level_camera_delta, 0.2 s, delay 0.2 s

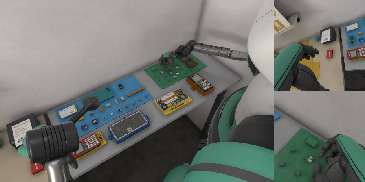R 136 790 856, -16 98 -13, -60 1 80, 7, tips 18 31 106, 18 63 108, 6 44 74, -10 40 66, -21 39 59. L -218 472 212, 0 100 0, 83 0 -56, 96, tips 15 12 123, 21 -106 124, 4 -106 125, -12 -107 122, -28 -104 102. Base. Camera 812, -3 75 66, 100 3 0

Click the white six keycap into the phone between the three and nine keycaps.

R495504503500495502499t500500500i500500500m500500499l500500500 L500500499 B500500500
